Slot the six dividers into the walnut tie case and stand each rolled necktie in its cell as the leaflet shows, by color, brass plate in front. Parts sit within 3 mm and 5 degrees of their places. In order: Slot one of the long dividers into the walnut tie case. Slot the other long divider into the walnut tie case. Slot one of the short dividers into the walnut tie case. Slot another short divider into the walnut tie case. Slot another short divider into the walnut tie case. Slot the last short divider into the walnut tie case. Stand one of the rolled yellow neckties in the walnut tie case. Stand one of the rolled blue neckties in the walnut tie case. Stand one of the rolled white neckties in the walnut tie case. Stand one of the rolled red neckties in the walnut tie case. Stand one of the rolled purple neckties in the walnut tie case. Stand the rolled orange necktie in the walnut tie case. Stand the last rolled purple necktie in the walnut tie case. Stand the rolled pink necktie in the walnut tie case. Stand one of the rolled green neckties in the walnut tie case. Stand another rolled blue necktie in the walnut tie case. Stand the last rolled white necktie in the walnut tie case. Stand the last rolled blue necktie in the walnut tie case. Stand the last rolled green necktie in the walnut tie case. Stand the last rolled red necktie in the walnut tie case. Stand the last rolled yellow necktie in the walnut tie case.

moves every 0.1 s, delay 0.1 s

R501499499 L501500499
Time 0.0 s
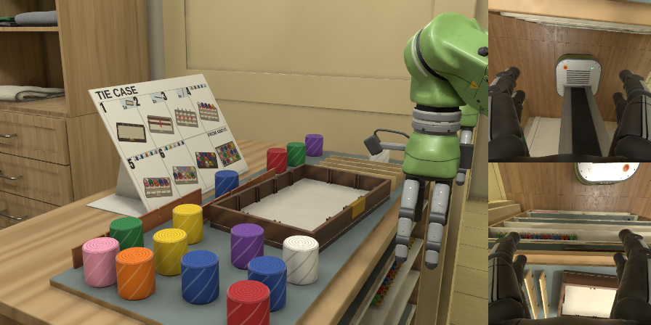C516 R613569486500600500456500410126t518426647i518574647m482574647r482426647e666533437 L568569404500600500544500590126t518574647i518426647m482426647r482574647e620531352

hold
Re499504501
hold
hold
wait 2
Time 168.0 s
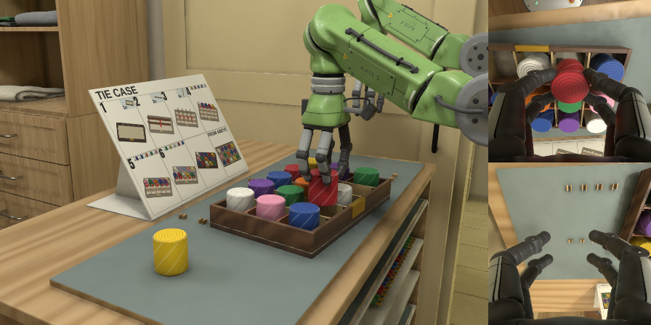C516 R585550556500600500450500414050t518467646i518533646m482533646r482467646e633513501 L542564460500600500441500419032t519524646i518476646m482474646r482526646e591525405

hold
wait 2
R500499498 L500500498
R500498497 Li501528488m501530488r501471488
Li501528488m501530488r501471488
R501499499 Li501528488m501530488r501471488
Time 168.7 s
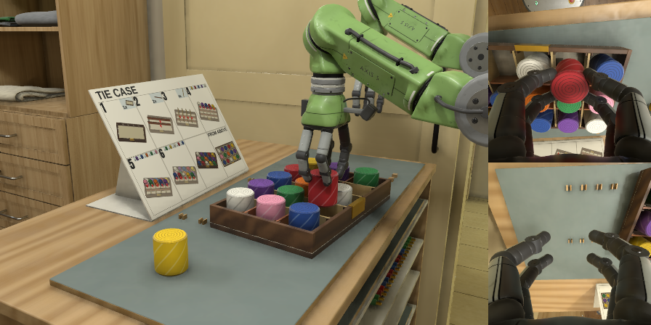C516 R585550556500600500450500414050t518467646i518533646m482533646r482467646e633513501 L542564460500600500441500419032t519524646i518476646m482474646r482526646e591525405

Li501528488m501530488r501471488
Li501528488m501530488r501471488
L500502499t499480493i501528489m501530489r501471488
L500507499i501528489m501530489r501471488
L500515499i501528489m501530489r501471488e502504498
L500521499i501528488m502530488r501471488
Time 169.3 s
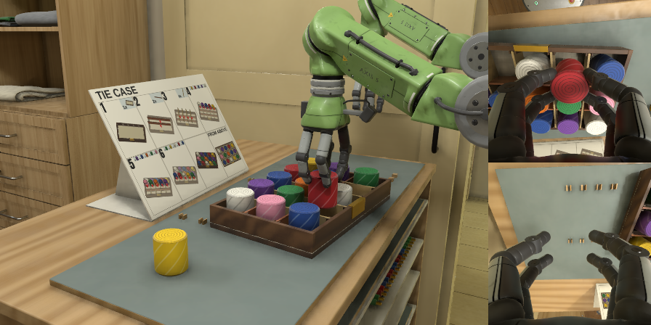C516 R585550556500600500450500414050t518467646i518533646m482533646r482467646e633513501 L542566459500600500441500419032t519524646i518476646m482474646r482526646e591526405

L501523499t499478492i502530487m502532487r502469487
L501519499t499476490i501534484m501536484r501465484
L501511499t499473488i501538481m501539481r501461481
L501505499t499474489i502536482m502538482r502463482
Lt499480493i502528489m502530488r502471488
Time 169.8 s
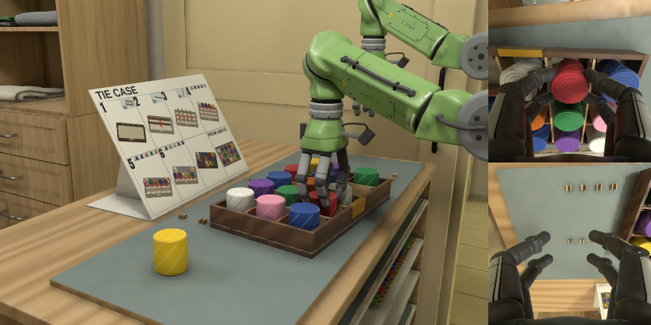C516 R585550556500600500450500414050t518467646i518533646m482533646r482467646e633513501 L541575460500600500441500419032t519524646i518476646m482474646r482526646e592530404

Li502528489m502530489r502471488
Li502528488m502530488r502471488
L500500499i502528488m502530488r502471488
Lt499485495i501522492m501523492r501477492
Lt500495498i501508498m501508498r501492498
Lt500501500i500499500m500499500r500501500
Lt500501500i500499500m500499500r500501500
Lt500501500i500499500m500499500r500501500
Lt500502500i500498500m500499500r500502500
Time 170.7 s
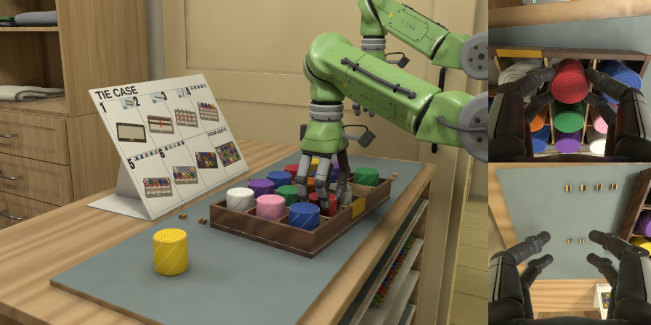C516 R585550556500600500450500414050t518467646i518533646m482533646r482467646e633513501 L542576460500600500441500419037t520526646i518474646m482472646r482528646e592530404

Lt500505500i500495500m500496500r500505500
Lt499506500i500494500m500495500r500506500
Lt499505500m500496500r500504500
Lt499502500m500499500r500501500
L501498499
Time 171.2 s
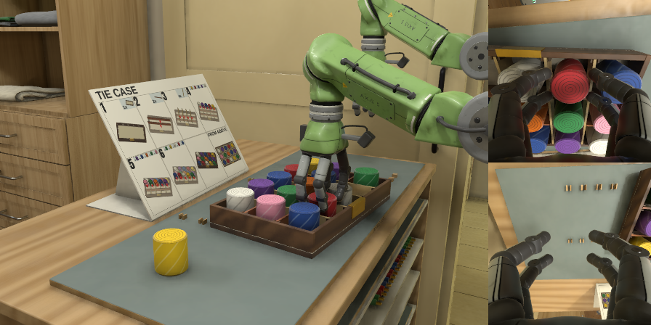C516 R585550556500600500450500414050t518467646i518533646m482533646r482467646e633513501 L541576460500600500441500419049t519532646i518468646m482467646r482533646e592530404

L501494499
L500488499
L497482497
L492478494
L480484487
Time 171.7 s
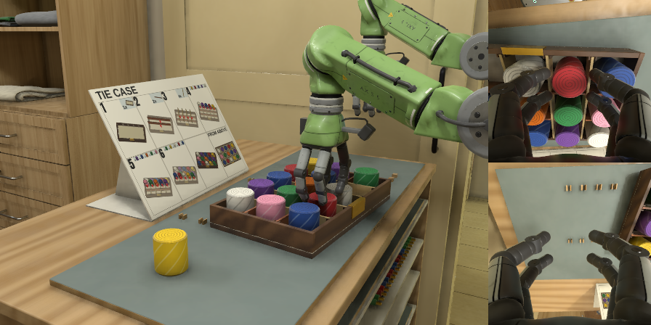C516 R585550556500600500450500414050t518467646i518533646m482533646r482467646e633513501 L541572459500600500441500419050t518533646i518467646m482467646r482533646e592528405

L468492481
L458498475
L453499472
L451500471
L450499471
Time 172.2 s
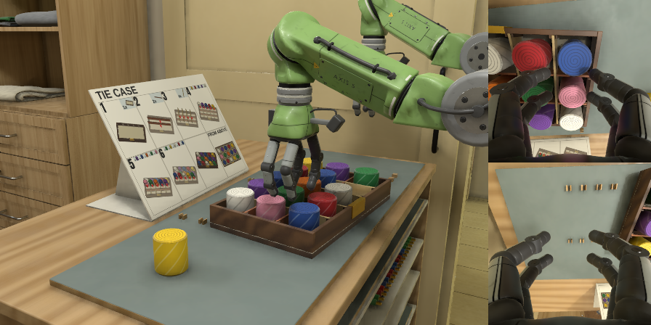C516 R585550556500600500450500414050t518467646i518533646m482533646r482467646e633513501 L524567449501600500441501419050t518533646i518467646m482467646r482533646e585524406

L450499471
L450499471
L451499471
L451499471
L452500471
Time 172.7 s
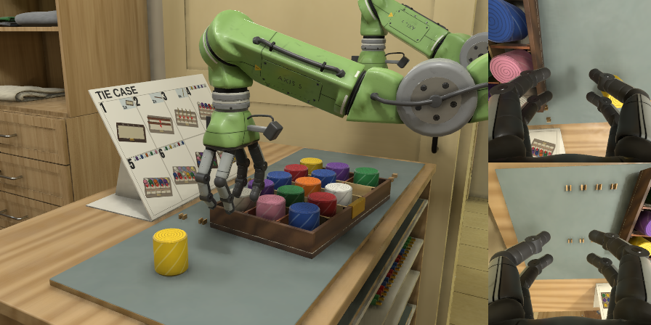C516 R585550556500600500450500414050t518467646i518533646m482533646r482467646e633513501 L498567434501600500441501419050t518533646i518467646m482467646r482533646e568521408

L454501474e465487497
L464505479
L475510485
L488510492
L496506497
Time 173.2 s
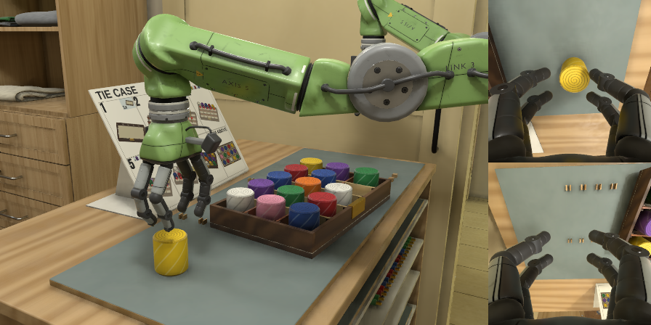C516 R585550556500600500450500414050t518467646i518533646m482533646r482467646e633513501 L477570422501600500441501419050t518533646i518467646m482467646r482533646e552516406

hold
hold
hold
hold
hold
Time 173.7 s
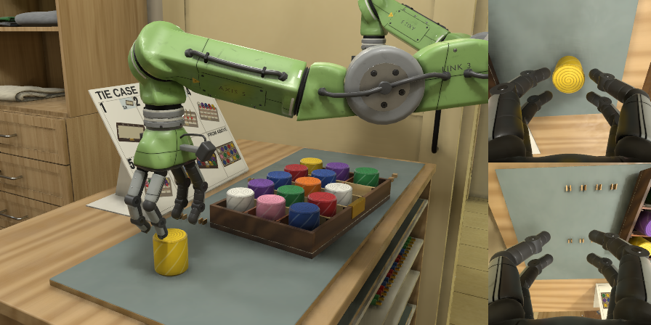C516 R585550556500600500450500414050t518467646i518533646m482533646r482467646e633513501 L476572421500600500441500419050t518533646i518467646m482467646r482533646e551517406

hold
hold
L502499501
hold
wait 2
L500503500t500504500i500497500m500496500r500503500
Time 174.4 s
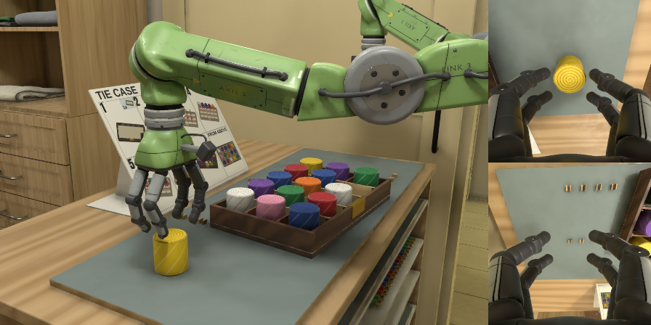C516 R585550556500600500450500414050t518467646i518533646m482533646r482467646e633513501 L476572422500600500441500419050t518533646i518467646m482467646r482533646e551517406

L500507500501501500500
L500512500
L500514499
L501510499
L501504499
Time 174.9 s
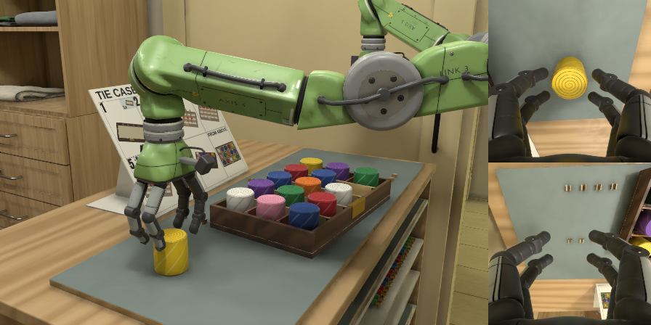C516 R585550556500600500450500414050t518467646i518533646m482533646r482467646e633513501 L475577422501600501441501420056t518537646i518464646m482464646r482536646e551519406

Lr500501501
hold
hold
L501500500t500495501i500505501m500505501r500495500
L501501500
Lt500495500m500505500r500495499
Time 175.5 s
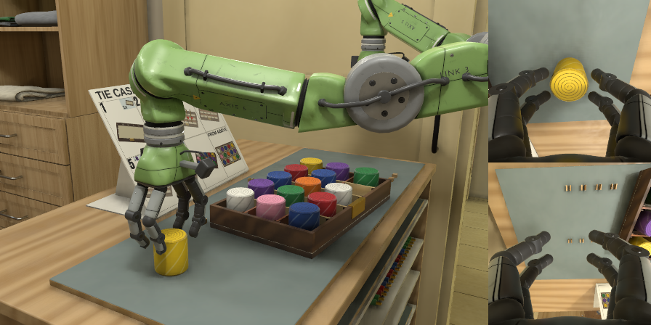C516 R585550556500600500450500414050t518467646i518533646m482533646r482467646e633513501 L475578422500600501441501419052t518534647i518466647m482466647r482535647e551519406

L501500500t500494500i500505500m500505500r500495500
L501501500t500494500i500506500m500506500r500495500
Lt500495500i500506500r500495500
Lt500500499i500501500m500506500r500495500
L502499499m500500499r500495500
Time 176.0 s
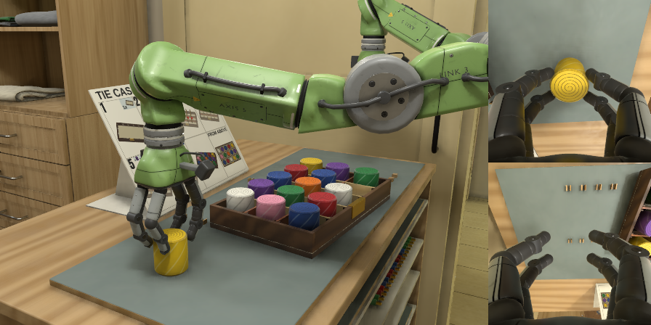C516 R585550556500600500450500414050t518467646i518533646m482533646r482467646e633513501 L475578422500600501441501419040t519528647i518472647m482472647r482528647e551520406

L501494499t500497499i500503499m500503499r500499500
L501487499t500485496i500520494m500518494r500483495
L501473499t500474491i500535485m500535485r500468486
L502462500t500472489i500538482m500538483r500463483
L502457501t500476491i500533486m500532487r500468486
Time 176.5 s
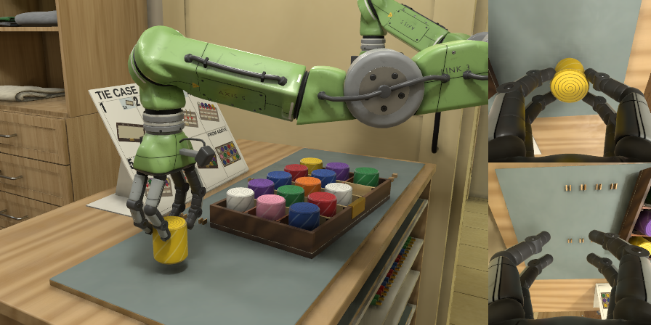C516 R585550556500600500450500414050t518467646i518533646m482533646r482467646e633513501 L475571422500600501441501419035t519526646i518474646m482475646r482525646e551518406

L505462502t499474489i500537483m500535484r500465483
L512473508t499471488i500540480m500539481r500461481
L523486516t499470487i500542479m500541480r500460479
L534494524
L542498530
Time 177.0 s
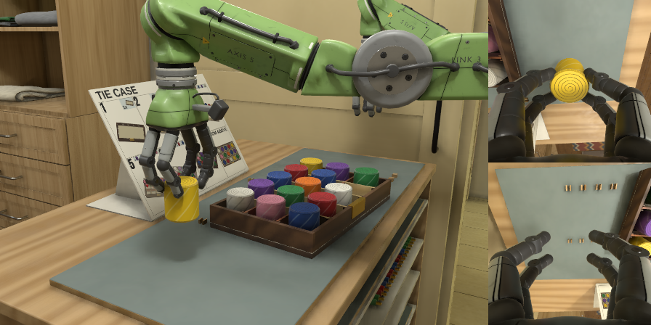C516 R585550556500600500450500414050t518467646i518533646m482533646r482467646e633513501 L482557427500600501441500419034t519525646i518475646m482475646r482524646e554512407

L546499533
L548499535
L548499535
L547500534
L547500534
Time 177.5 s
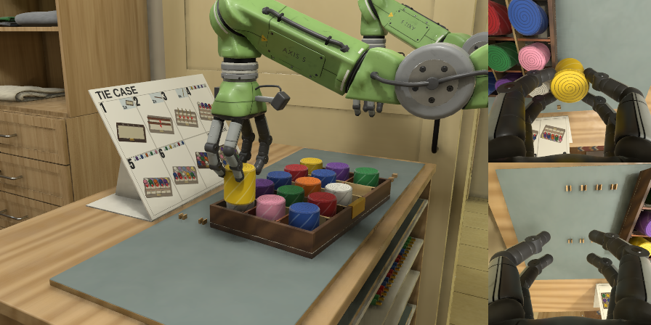C516 R585550556500600500450500414050t518467646i518533646m482533646r482467646e633513501 L505557444499600500441500420034t519525646i518475646m482475646r482524646e570516410

L547500534e523502504
L547500534500500499500e521501504
L547500533e518502504
L547500534e515503505
L547500534
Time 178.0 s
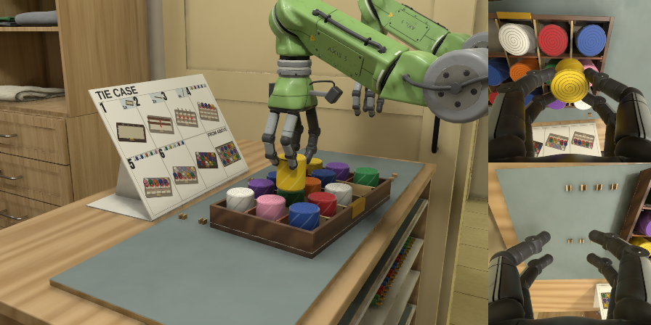C516 R585550556500600500450500414050t518467646i518533646m482533646r482467646e633513501 L529557462499600500441500419034t519525646i518475646m482475646r482524646e582518412

L547500534
L547500533
L547499533
L544500531e508499513
L536504526e507499511
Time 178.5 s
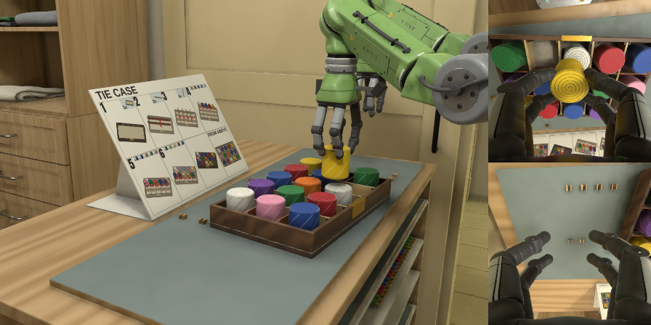C516 R585550556500600500450500414050t518467646i518533646m482533646r482467646e633513501 L553557481499600500441500419034t519525646i518475646m482475646r482524646e588520416

L527510519e505501508
L516515510e503506503
L506517503
L501512499
hold
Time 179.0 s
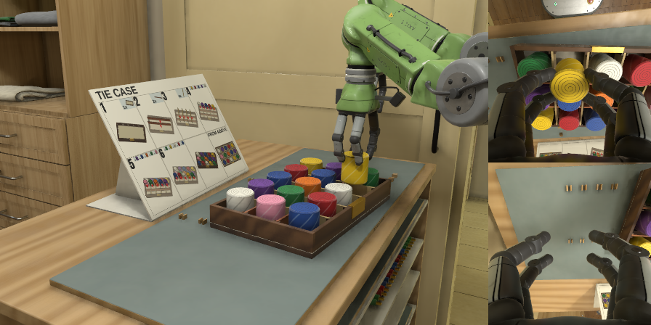C516 R585550556500600500450500414050t518467646i518533646m482533646r482467646e633513501 L562564488500600500441500419034t519525646i518475646m482475646r482524646e591521419

hold
L501500499
L501500499i501542478m501540480r501460478
Li501542478m501540480r501460478
Li501542478m501540480r501460478
Li501542479m501540480r501460479
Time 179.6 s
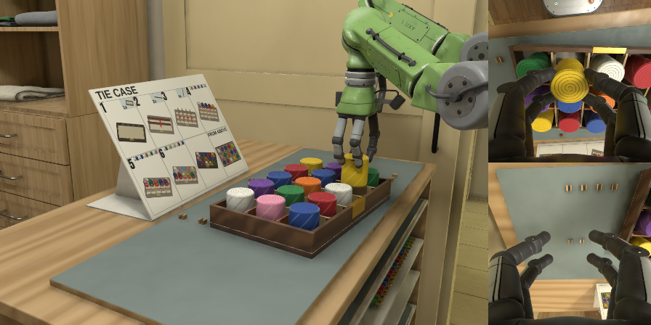C516 R585550556500600500450500414050t518467646i518533646m482533646r482467646e633513501 L562564488500600500441500419034t519525646i518475646m482475646r482524646e591522419

L500499498
L500499497i501542478m501540480r501460478
Li501542478m501540480r501460478
Li501542478m501540480r501460478
Li501542478m501540480r501460478
Li501542479m501540481r501460479
L500501499i501542479m501540481r501460479
L500505500i501542478m502540480r501460478
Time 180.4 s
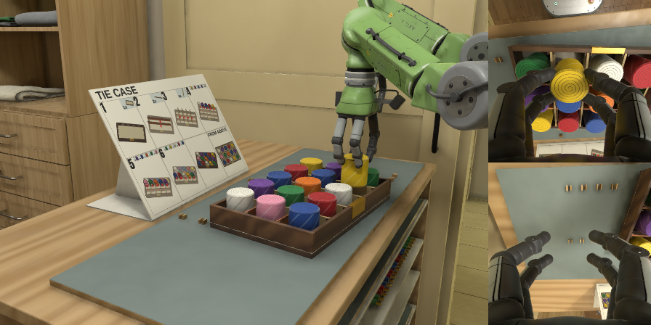C516 R585550556500600500450500414050t518467646i518533646m482533646r482467646e633513501 L562564488500600500441500419034t519525646i518475646m482475646r482524646e591522419

L500511500i502542478m502540480r502460478
L500519500i502542478m502540480r502460478
L500522499i502542479m502540481r502460479
L500521499i502542479m502540481r502460479
L500515499i502542478m502540480r502460478
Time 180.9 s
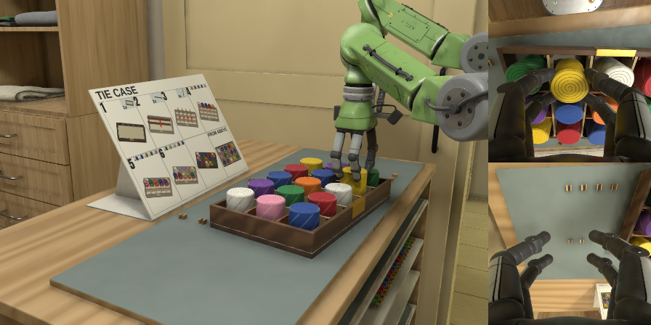C516 R585550556500600500450500414050t518467646i518533646m482533646r482467646e633513501 L562573488500600500441500419034t519525646i518475646m482475646r482524646e591526419

L500509499i502542478m502540480r502460478
Li502542478m502540480r502460478
L501500498i502542479m502540481r502460479
Li502542479m502540481r502460479
Lt498471487i502542478m502540480r502460478
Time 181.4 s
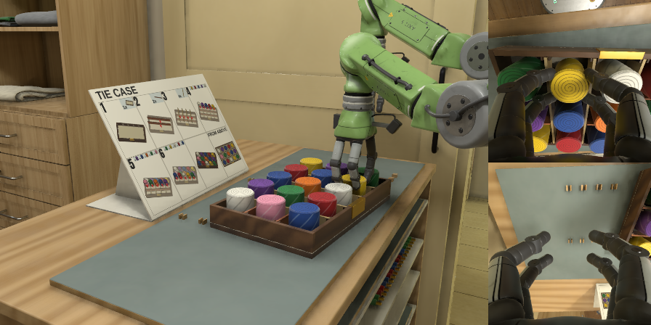C516 R585550556500600500450500414050t518467646i518533646m482533646r482467646e633513501 L562576488500600500441500419034t519525646i518475646m482475646r482524646e591529418

Li502542478m502540480r502460478
L500501499t499485495i501523492m501522493r501478492
Lt501500500i500501500m500501500r500500501
Lt501501500i500499500m500499500r500501500
Lt500501500i500499500m500499500r500501500
Lt500501500i500499500m500499500r500501500
Lt500502500i500498500m500499500r500502500
Lt499505500i500495500m500495500r500505500
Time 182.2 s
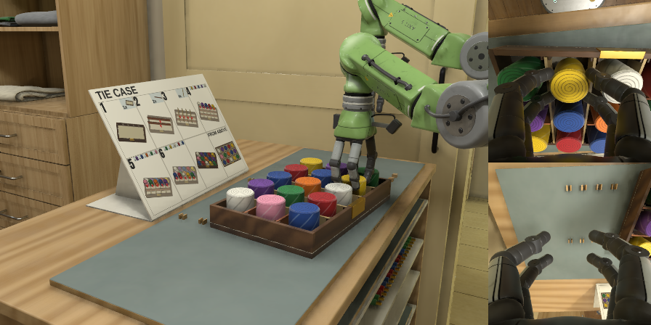C516 R585550556500600500450500414050t518467646i518533646m482533646r482467646e633513501 L562576488500600501441501419040t520528646i518472646m482472646r482527646e591529418

Lt499506500i500495500m500494500r500506500
Lt499503500i500497500r500504500
Lm500498500
L501496499
L501492499
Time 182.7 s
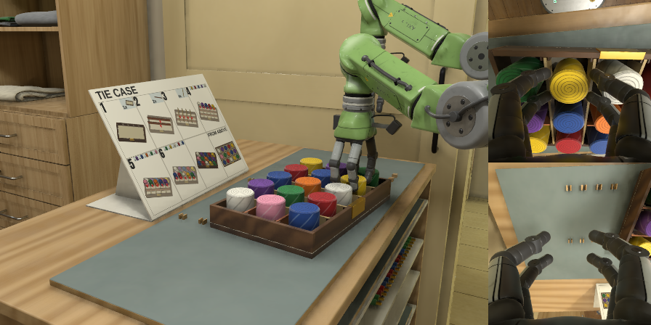C516 R585550556500600500450500414050t518467646i518533646m482533646r482467646e633513501 L562576488500600500441500419049t519533646i518467646m482467646r482532646e591529418

L499482497
L497469495500499500500
L490459488
L481455477
L471458468499499500500
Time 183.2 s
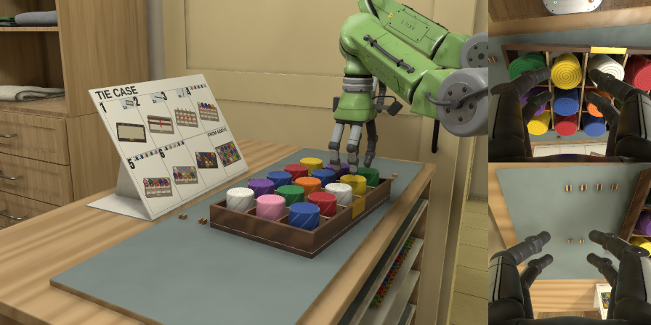C516 R585550556500600500450500414050t518467646i518533646m482533646r482467646e633513501 L560565486500600501441501419049t519533646i518467646m482467646r482532646e590523418

L464467462499498500500e494480488
L460479459499498500500e493489488
L459491458499498500500e492497489
L459498458499498500500e492498490
L459500457499498500500
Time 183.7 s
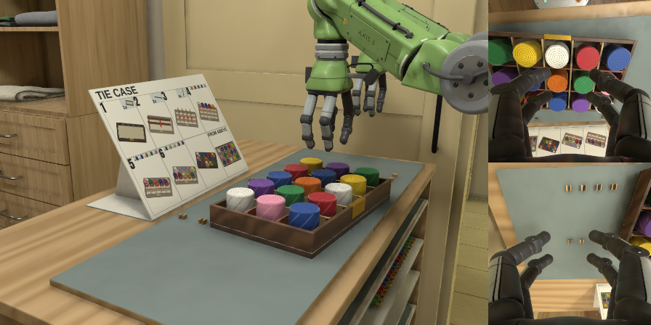C516 R585550556500600500450500414050t518467646i518533646m482533646r482467646e633513501 L542550467500600501444501417049t519533646i518467646m482467646r482532646e588515411

L460499457
L461500456499498501500
L463500455
L464500454499498501500
L466500453
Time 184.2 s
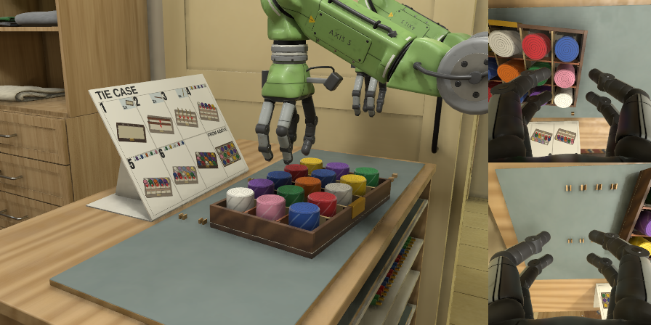C516 R585550556500600500450500414050t518467646i518533646m482533646r482467646e633513501 L522550445500600501446501416049t519533646i518467646m482467646r482532646e583514406

L468500451499498500500e485502493
L472500451e486503492
L475500454500498501500e487501491
L481499463e490499493
L489499477499499501500e493500496
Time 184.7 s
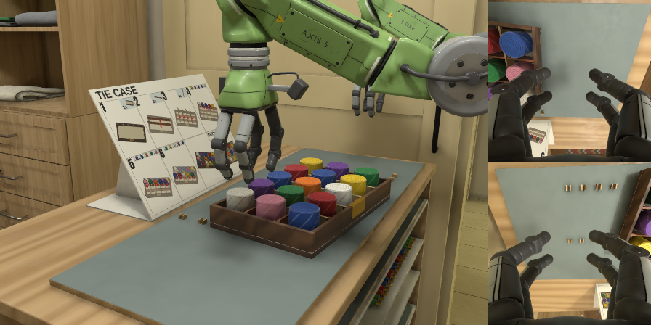C516 R585550556500600500450500414050t518467646i518533646m482533646r482467646e633513501 L506550421501600501449501414049t519533646i518467646m482467646r482532646e576514402

L495499488e496500498
Le499500500
R501500500 L501500499
hold
hold
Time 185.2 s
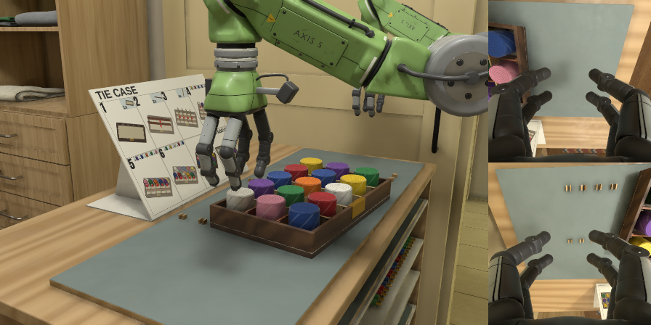C516 R585550556500600500450500414050t518467646i518533646m482533646r482467646e633513501 L503550415500600500450500414049t519533646i518467646m482467646r482532646e574513401

hold
hold
L501499500
hold
hold
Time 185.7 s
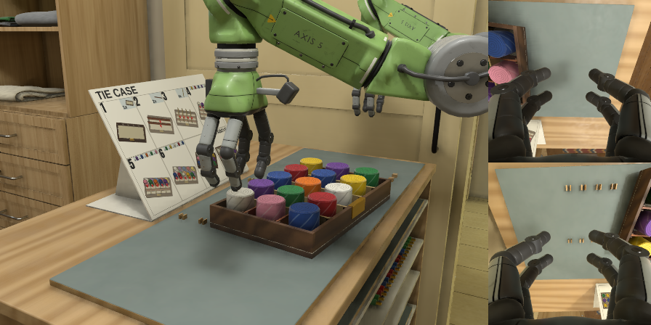C516 R585550556500600500450500414050t518467646i518533646m482533646r482467646e633513501 L503550415500600500450500414049t519533646i518467646m482467646r482532646e574513401

hold
hold
